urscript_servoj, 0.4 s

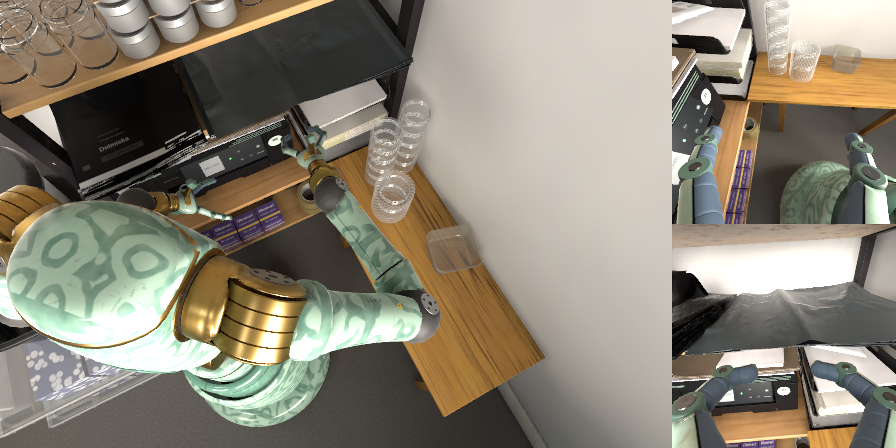R joints 28 50 -49 122 3 -17 136, 424 -55 472, 73 67 -14, 68 -74 1, 33, tips 0 -22 84, 0 22 85. L joints -24 28 -11 138 36 -50 67, 274 84 357, 57 -57 -60, -71 -70 -1, 83, tips 0 50 96, 0 -49 97. Torso joints 320. Camera 16 -274 1131, 34 12 -93, 32 -95 0
servoj([0.4961, 0.8773, -0.8490, 2.1277, 0.0603, -0.2973, 2.3671]) # right
rq_move(154) # right
set_thumb([0.000, -0.022, 0.084]) # right
set_index([0.000, 0.022, 0.085]) # right
servoj([-0.4173, 0.4946, -0.1892, 2.4001, 0.6305, -0.8646, 1.1751]) # left
rq_move(0) # left
set_thumb([0.000, 0.050, 0.096]) # left
set_index([0.000, -0.049, 0.097]) # left
set_torso([0.320])

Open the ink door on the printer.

servoj([0.5187, 0.8356, -0.8631, 2.1147, 0.0610, -0.2971, 2.3517]) # right
servoj([-0.4375, 0.5142, -0.1748, 2.3908, 0.6713, -0.8114, 1.1543]) # left
